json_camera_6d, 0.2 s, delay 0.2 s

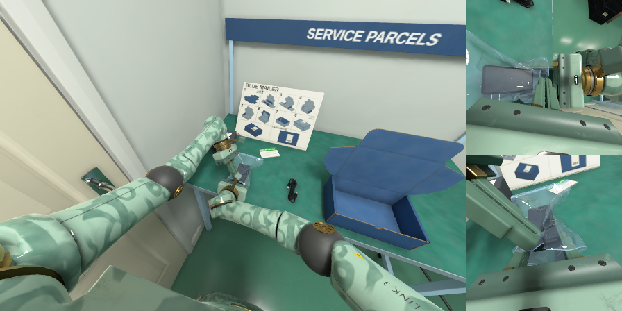R 29 109 694, 32 -27 91, 94 24 -25, 54. L 10 82 644, 38 91 19, -51 38 -77, 2. Base. Head 16 45. Camera 588, 0 -71 -70
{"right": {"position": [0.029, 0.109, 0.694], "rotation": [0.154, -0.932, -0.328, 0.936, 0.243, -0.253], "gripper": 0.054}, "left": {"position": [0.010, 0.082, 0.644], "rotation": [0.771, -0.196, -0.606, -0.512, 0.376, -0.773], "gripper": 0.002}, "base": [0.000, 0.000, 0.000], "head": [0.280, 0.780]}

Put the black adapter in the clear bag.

{"right": {"position": [0.029, 0.111, 0.697], "rotation": [0.170, -0.941, -0.292, 0.936, 0.246, -0.251], "gripper": 0.044}, "left": {"position": [0.010, 0.082, 0.644], "rotation": [0.772, -0.195, -0.605, -0.512, 0.375, -0.773], "gripper": 0.000}, "base": [0.000, 0.000, 0.000], "head": [0.278, 0.780]}
